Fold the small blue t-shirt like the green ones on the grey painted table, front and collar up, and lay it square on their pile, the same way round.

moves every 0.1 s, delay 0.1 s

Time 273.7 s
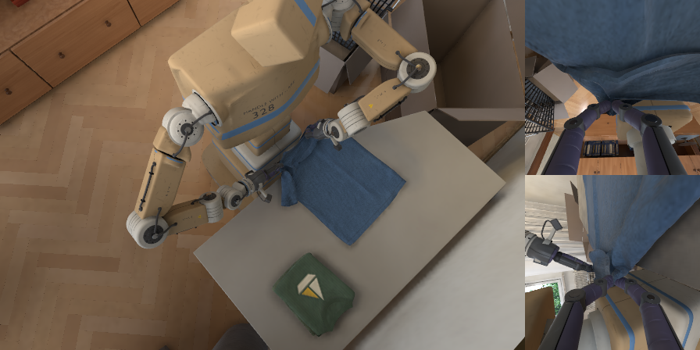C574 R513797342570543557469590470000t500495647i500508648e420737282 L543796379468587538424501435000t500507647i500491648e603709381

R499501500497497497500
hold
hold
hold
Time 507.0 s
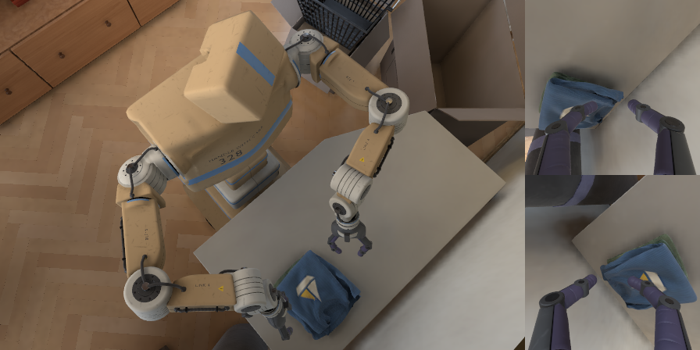C574 R516762222531591472495530595046t500468646i500531646e441688242 L562763267517587454595473486046t500532646i500469647e575692345

R491487514513512505500e509489507 L490488515507495510500e497489501
R490487514513512504500t500496500i500505500e507486508 L489489516507495510500t500504500i500496500e496486501
R489488514512512504500e505485508 L488488516507495510500e495485502
R490488514512511504500t500497500i500504500e505487507 L488488516507495510500t500503500i500496500e495486502
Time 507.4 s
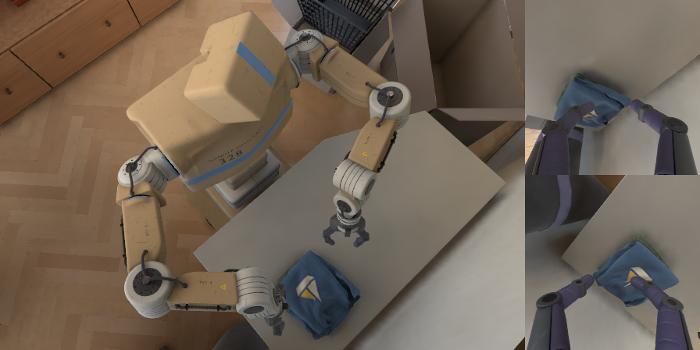C574 R512758227522596485511513599055t500464646i500535646e443683244 L558759273508593464599488491054t500536646i500465647e575687346

R492489512510509503500e505490506 L490490513506496509500t500502500e496489502
R493492509507507503500e504493505 L493493510505497506500e497493501
R496495506504504502500 L496496506503498503500e498497500
hold
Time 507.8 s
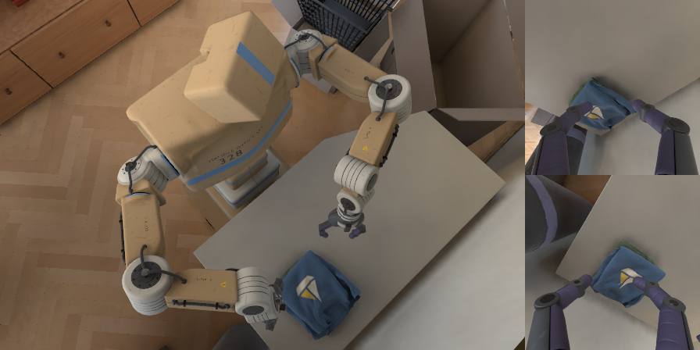C574 R508754232517598495524500597059t500462646i500538646e444678247 L554755278500596472600500497059t500538646i500462647e573682348

L500498502
R499500502500500500500
hold
hold
